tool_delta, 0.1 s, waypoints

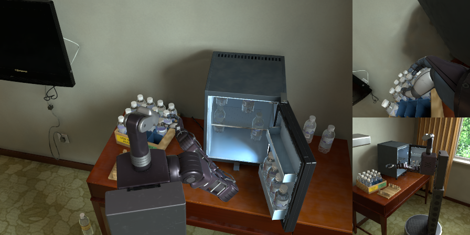R -89 1164 1307, -85 12 51, 52 0 86, 42, tips 13 12 104, 20 67 105, 5 66 105, -8 33 56, -18 33 50. Base. Camera 1425, -2 66 75, 100 3 0

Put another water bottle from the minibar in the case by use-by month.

R518464475505500500501t500500500i500500500m500500500r500500499l499500499 B500500500
